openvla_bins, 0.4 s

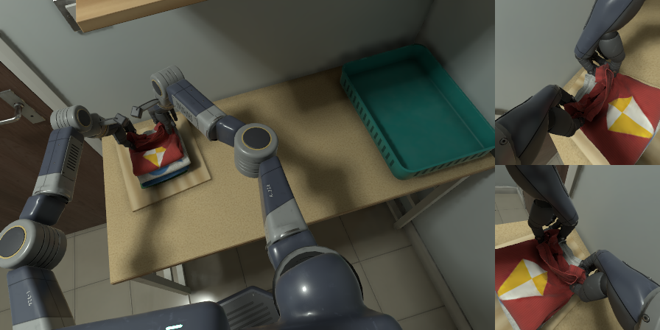R -257 -114 968, 16 65 74, -72 -43 54, 3, tips 16 38 124, 22 56 125, 5 55 125, -12 49 122, -28 51 110. L -362 -65 954, 20 63 75, -5 77 -64, 2, tips 16 -40 123, 21 -57 126, 4 -57 125, -12 -51 122, -28 -53 109. Base. Camera 1687, -9 -46 -88

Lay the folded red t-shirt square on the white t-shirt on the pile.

128 126 129 136 121 133 26 126 106 136 129 142 133 127 137 131 128 136 128 128 137 128 127 126 132 139 126 126 28 126 151 137 129 114 132 128 120 130 128 120 128 128 122 128 128 128 128
